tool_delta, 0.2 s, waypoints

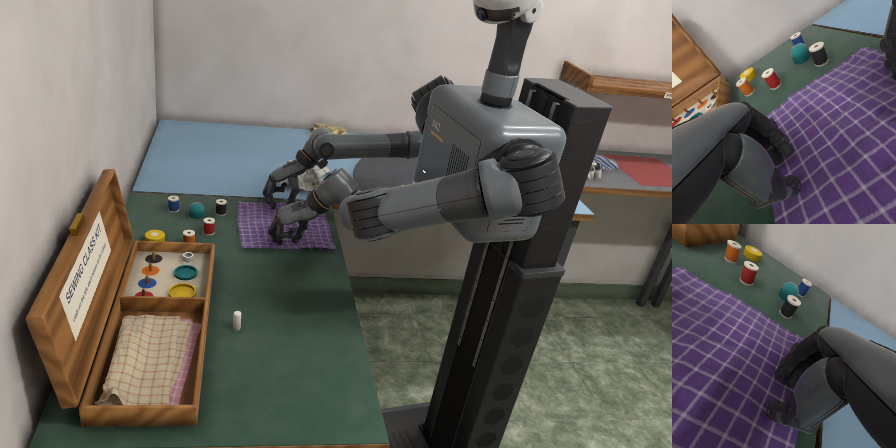R -67 807 1544, 0 99 -14, -99 -2 -11, 26, tips 16 25 124, 25 68 125, 6 68 125, -13 40 67. L -34 807 1354, -5 99 13, 99 4 10, 24, tips 16 -27 124, 25 -67 124, 6 -66 125, -13 -41 67. Camera 1625, 6 48 87, 99 -12 0

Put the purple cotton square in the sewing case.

R499500503500500500501t500500500i500500500m500500500r500500500 L500500504500500500500t501499499i500500500m500500500r500500500
